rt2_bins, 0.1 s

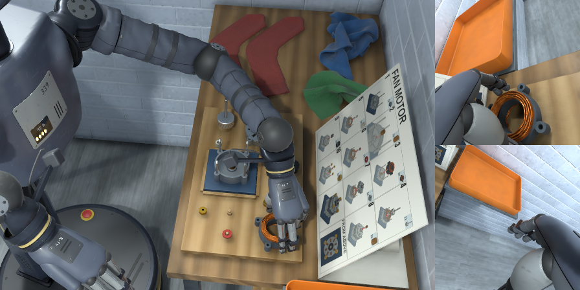R 404 -271 277, 0 0 -100, 100 0 0, 96, tips 15 -12 123, 21 106 124, 4 106 125, -13 107 122, -28 104 102. L 623 63 48, 0 0 -100, -62 78 0, 89, tips 15 5 125, 23 -99 126, 6 -99 125, -10 -40 66, -21 -39 59. Camera 721 -523 1049, -24 58 -78, 92 38 0

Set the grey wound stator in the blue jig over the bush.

0 128 128 128 128 128 128 0 128 128 128 128 128 128 128 128 128 128 128 128 128 128 128 128 128 128 128 128 128 32 128 128 128 128 128 128 128 128 128 128 128 128 128 128 128
